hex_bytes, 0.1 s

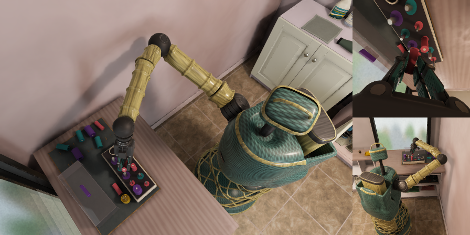R -206 1030 298, -9 92 -39, 100 6 -8, 22. Base. Camera 1212, 3 88 47, 100 -3 0

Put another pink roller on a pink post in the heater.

7EA8467F980279D835DFB800800800
